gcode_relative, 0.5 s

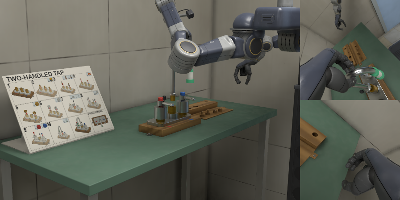R 388 -335 134, 0 0 -100, 100 1 0, 32, tips 15 24 124, 24 70 125, 7 70 125, -10 41 66, -22 39 60. L 351 250 325, 6 -1 -100, -2 100 -1, 13, tips 14 -32 124, 23 -60 125, 5 -60 126, -10 -43 56, -22 -42 50. Base. Camera -687 1620 487, 65 -73 -20, -75 -66 0

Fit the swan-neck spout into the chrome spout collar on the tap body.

T2 G91 G1 X-1.1 Y1.7 Z-12.1 A0.2 B0.3 C-0.5 S0.0
